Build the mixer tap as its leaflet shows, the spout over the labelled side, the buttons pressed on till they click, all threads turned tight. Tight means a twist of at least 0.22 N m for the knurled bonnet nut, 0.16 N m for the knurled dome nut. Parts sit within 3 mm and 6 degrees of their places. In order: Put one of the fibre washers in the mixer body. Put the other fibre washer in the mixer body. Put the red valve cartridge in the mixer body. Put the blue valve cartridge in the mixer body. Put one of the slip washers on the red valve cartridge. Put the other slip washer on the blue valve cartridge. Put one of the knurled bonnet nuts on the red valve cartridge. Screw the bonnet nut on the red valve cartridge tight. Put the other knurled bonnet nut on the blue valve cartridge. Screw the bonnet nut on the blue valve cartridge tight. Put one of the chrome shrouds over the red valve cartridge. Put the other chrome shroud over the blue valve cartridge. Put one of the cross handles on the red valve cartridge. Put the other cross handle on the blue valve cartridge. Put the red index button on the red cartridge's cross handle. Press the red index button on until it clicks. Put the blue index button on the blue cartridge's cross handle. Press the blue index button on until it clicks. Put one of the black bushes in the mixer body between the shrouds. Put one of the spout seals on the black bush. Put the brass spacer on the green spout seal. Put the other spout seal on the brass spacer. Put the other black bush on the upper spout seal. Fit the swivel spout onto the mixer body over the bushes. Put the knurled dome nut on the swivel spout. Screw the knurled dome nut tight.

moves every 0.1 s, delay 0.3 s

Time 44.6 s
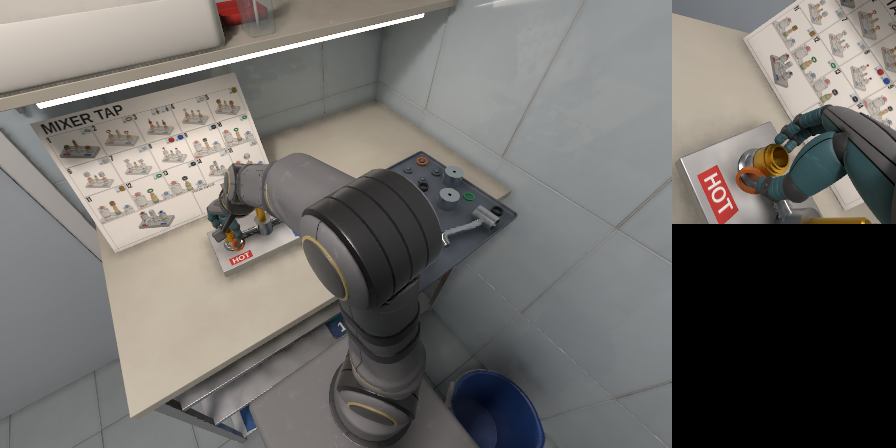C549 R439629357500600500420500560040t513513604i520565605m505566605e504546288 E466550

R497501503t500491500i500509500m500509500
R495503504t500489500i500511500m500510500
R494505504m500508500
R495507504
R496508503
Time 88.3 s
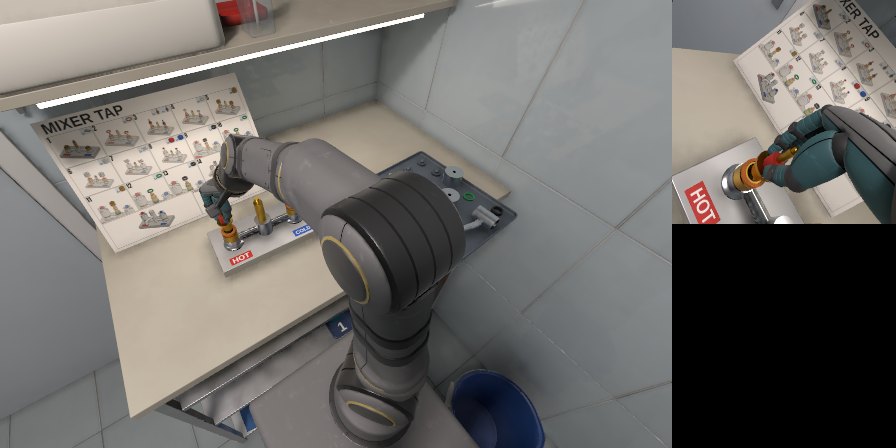C549 R438618357494600495419498559010t513526604i520548606m506550605e507545287 E466550

hold
hold
R500501500
R500499500t501513496m499496499
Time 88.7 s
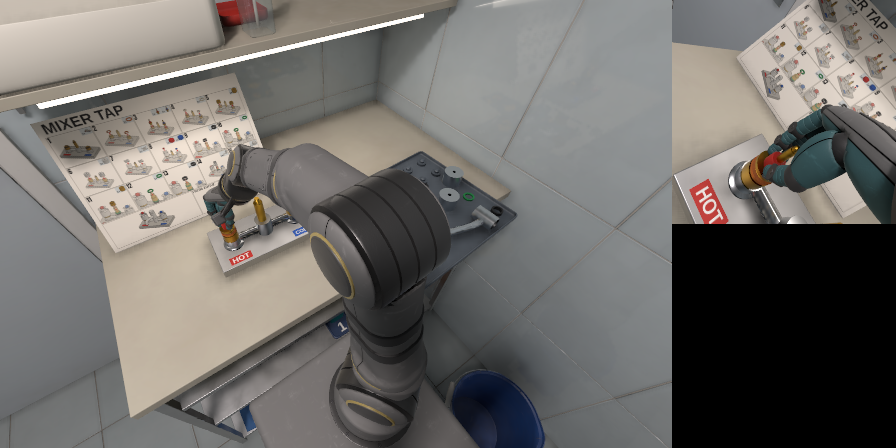C549 R438623358493600495419498559010t513526604i520548606m506550604e505546289 E466550

hold
hold
R500499501
hold
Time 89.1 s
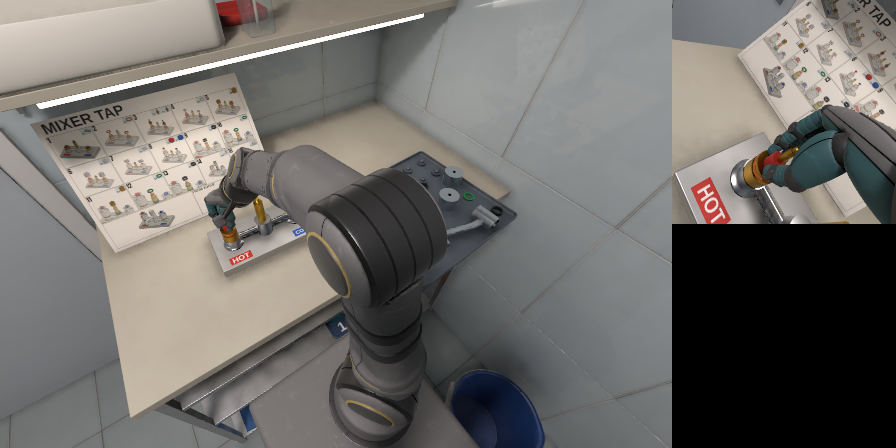C549 R438624358493600495419498559010t513526604i520548606m505550605e505546288 E466550

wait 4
R501500502
hold
hold
hold
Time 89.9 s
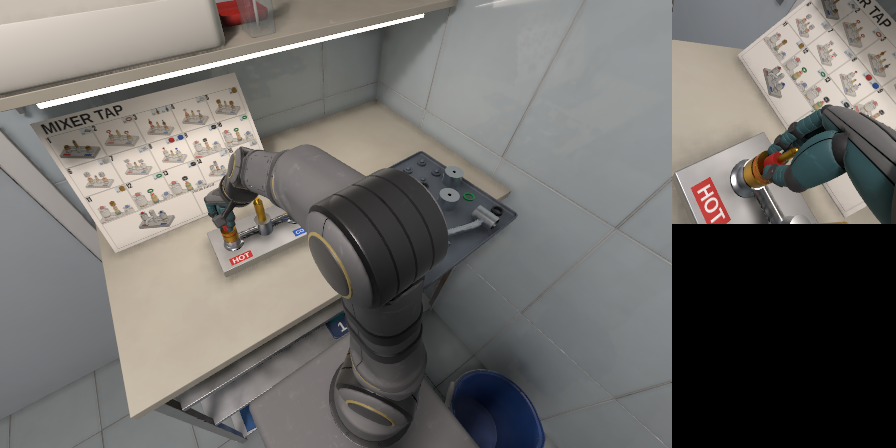C549 R438624358494600495419498559010t513526604i520548606m505550605e505546288 E466550

R500500501t500510497i499494498m500497499
Rt500503499i500498499m500499499
Rt500499500i500501500m500501500
Rt500499500i500502500
Rt500498500i499502500m500502500
Rt500498500i499503500m500503500
